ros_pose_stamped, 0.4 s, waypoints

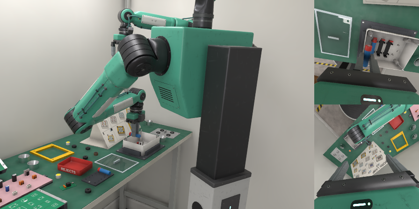R 548 74 498, 0 0 -100, 0 100 0, 110. L 479 32 114, -1 0 -100, 49 -87 -1, 17. Base. Camera -769 688 635, 82 -51 -24, -52 -85 6
right_pose: {position: {x: 0.5481, y: 0.0738, z: 0.4979}, orientation: {x: 0.000, y: -1.000, z: 0.001, w: 0.001}}
right_gripper: {position: 0.1100}
left_pose: {position: {x: 0.4787, y: 0.0323, z: 0.1144}, orientation: {x: -0.967, y: -0.254, z: 0.003, w: 0.002}}
left_gripper: {position: 0.0170}
base: {forward: 0.0000, left: 0.0000, turn_left: 0.000}

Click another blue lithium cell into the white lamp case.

right_pose: {position: {x: 0.5476, y: 0.0730, z: 0.4982}, orientation: {x: 0.000, y: -1.000, z: 0.001, w: 0.000}}
left_pose: {position: {x: 0.5101, y: -0.0186, z: 0.1156}, orientation: {x: -0.967, y: -0.254, z: 0.001, w: -0.001}}
left_gripper: {position: 0.0000}
base: {forward: 0.0000, left: -0.0003, turn_left: 0.000}
